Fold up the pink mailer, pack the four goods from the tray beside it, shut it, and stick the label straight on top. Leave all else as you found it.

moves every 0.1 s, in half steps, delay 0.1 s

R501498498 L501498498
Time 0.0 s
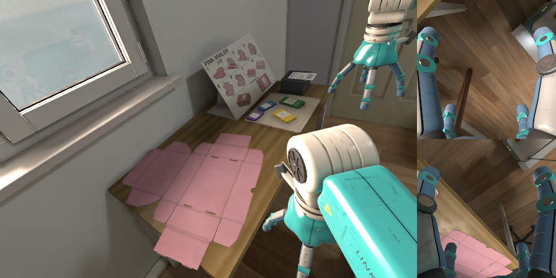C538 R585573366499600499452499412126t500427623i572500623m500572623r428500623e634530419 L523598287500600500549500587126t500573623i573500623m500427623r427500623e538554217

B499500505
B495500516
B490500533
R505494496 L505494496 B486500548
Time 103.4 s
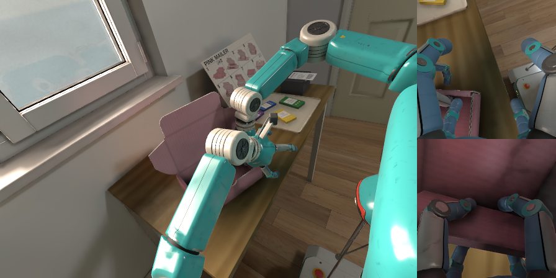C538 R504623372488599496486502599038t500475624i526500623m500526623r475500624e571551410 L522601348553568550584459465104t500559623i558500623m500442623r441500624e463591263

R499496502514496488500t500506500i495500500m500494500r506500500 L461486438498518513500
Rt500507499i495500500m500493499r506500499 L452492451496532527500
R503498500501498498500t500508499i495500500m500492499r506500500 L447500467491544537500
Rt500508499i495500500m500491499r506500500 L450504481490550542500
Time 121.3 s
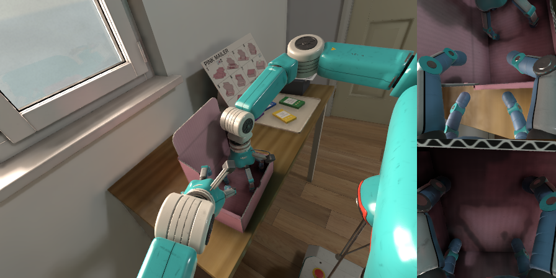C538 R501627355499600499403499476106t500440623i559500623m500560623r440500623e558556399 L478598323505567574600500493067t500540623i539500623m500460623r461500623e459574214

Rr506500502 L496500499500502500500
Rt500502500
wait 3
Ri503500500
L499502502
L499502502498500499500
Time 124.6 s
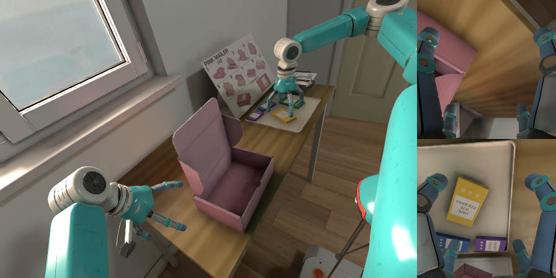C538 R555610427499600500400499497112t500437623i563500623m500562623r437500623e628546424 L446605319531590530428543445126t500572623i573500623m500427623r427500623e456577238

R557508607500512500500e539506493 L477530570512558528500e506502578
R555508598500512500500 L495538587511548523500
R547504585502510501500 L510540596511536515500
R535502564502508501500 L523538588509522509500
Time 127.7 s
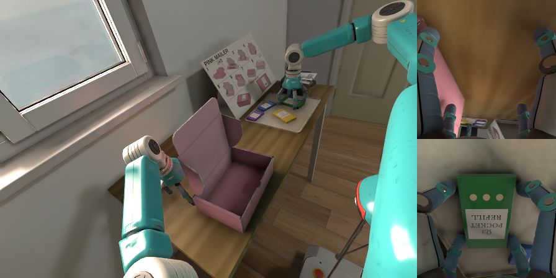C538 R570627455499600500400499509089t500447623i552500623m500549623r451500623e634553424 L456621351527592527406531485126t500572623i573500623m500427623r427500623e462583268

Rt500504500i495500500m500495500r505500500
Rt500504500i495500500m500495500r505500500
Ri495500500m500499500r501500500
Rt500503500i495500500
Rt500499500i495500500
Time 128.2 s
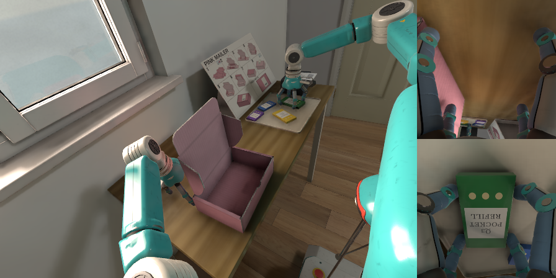C538 R570627455499600500400499509079t500453623i545500623m500545623r453500623e634553424 L456621351527592527406531485126t500572623i573500623m500427623r427500623e462583268

Rt500502500i496500500m500495500r505500500
Rt500507499i490500499m500488499r512500499
Rt500512499i483500498m500482498r519500498
Rt500512499i482500497m500481497r519500498
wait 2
R503480500
R501458498
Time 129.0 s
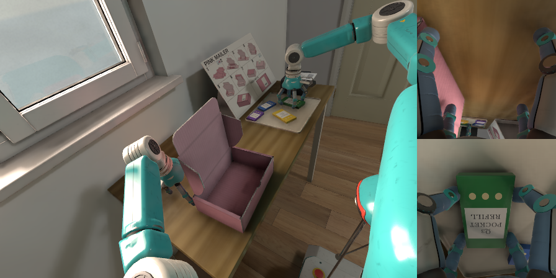C538 R570626455499600500400499509075t500455623i543500623m500543623r455500623e634553424 L456621351527592527406531485126t500572623i573500623m500427623r427500623e462583268

R495430489e506472492
R489418475502498501500
R470436439502494501500
R450466401500488500500
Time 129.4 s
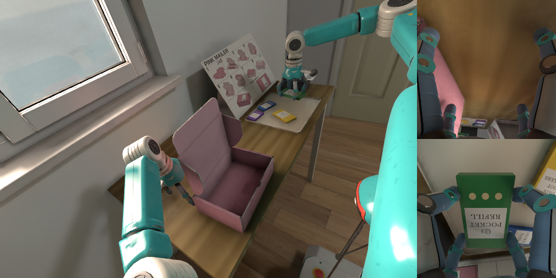C538 R568612451498600501400498507075t500455623i543500623m500543623r455500623e635548423 L456621351527592527406531485126t500572623i573500623m500427623r427500623e462583268

R440482384500486500500
R438486380500486500500
R438488380498486499500e444490507
R438488380500486500500e429486503
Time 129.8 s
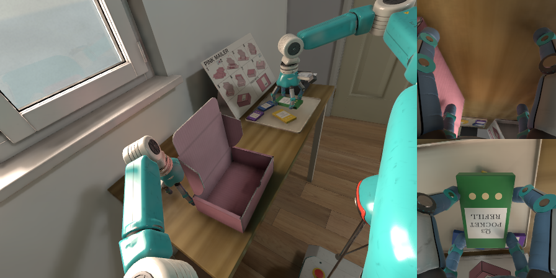C538 R555609426499600501400499497075t500455623i543500623m500543623r455500623e630546423 L456621351527592527406531485126t500572623i573500623m500427623r427500623e462583268

R439490378500486500500e423490502
R441488379500486500500e414492497
R440488381499488502500e405488489
R437488382499488502500e396488480
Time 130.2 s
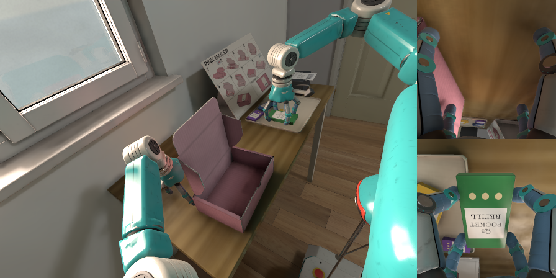C538 R542607399499600501401499486075t500455623i543500623m500543623r455500623e612544424 L456621351527592527406531485126t500572623i573500623m500427623r427500623e462583268

R437488382498488499500e392490472
R439490383500492500500e390492461
R436492383499496502500e391492450
R433494384499498502500e392492438
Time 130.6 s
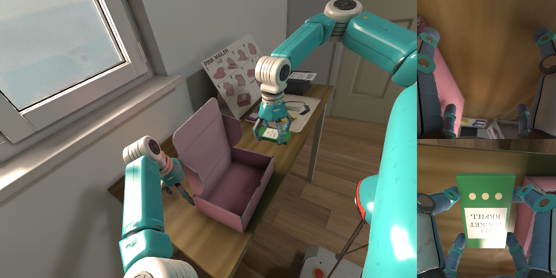C538 R528605373500600501402500479075t500455623i543500623m500543623r455500623e589541417 L456621351527592527406531485126t500572623i573500623m500427623r427500623e462583268

R429494386
R424494389
R410496406
R397498424e415516405
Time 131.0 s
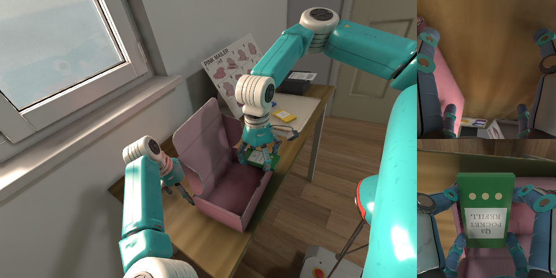C538 R508605346499600500402499479075t500455623i543500623m500543623r455500623e560541396 L456621351527592527406531485126t500572623i573500623m500427623r427500623e462583268

R400514441e429524410
R412532455e442538422
R446552479e462544453
R478566497e482540484
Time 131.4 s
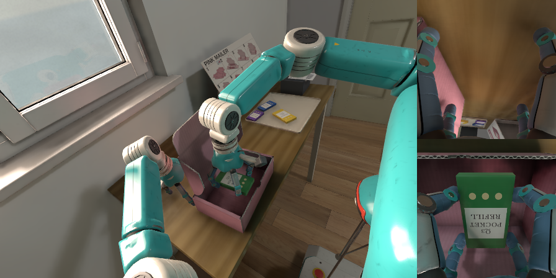C538 R490612336500600500402500479075t500455623i543500623m500543623r455500623e547549380 L456621351527592527406531485126t500572623i573500623m500427623r427500623e462583268

R494564505
R498552503
R499540502
R500530500
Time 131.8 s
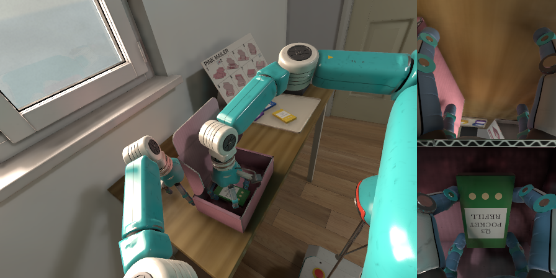C538 R489623337499600500402499479075t500455623i543500623m500543623r455500623e546554380 L456621351527592527406531485126t500572623i573500623m500427623r427500623e462583268

R503514500
R503502500
hold
hold
R500496500t500505499i492500499m499491499r509500499
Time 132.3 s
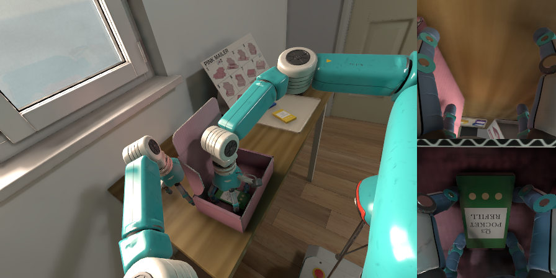C538 R489627337499600500402499479075t500455623i543500623m500543623r455500623e546557380 L456621351527592527406531485126t500572623i573500623m500427623r427500623e462583268

Rt500501500i499500500m500499500r500500501
Rt500499500i501500500m500501500r499500500
Rt500497500i503500500m500503500r498500500
Rt500496500i503500500m500503500r497500500
